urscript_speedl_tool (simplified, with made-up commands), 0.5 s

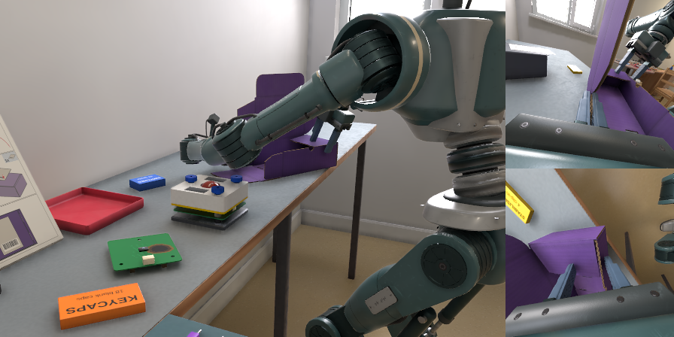R 205 298 1347, -29 93 21, 59 35 -73, 53. L 7 314 1343, 79 9 61, 61 -2 -79, 2. Base. Camera 372, 0 27 96, 100 -2 0

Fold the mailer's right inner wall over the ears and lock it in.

right: speedl(in_tool([0.044, 0.028, 0.035, -0.37, 0.11, -0.54]), a=5)
right: rq_move(92)
left: speedl(in_tool([0.000, 0.000, 0.000, 0.00, 0.00, 0.00]), a=5)
left: rq_move(255)
set_base([0.000, 0.000, 0.000])
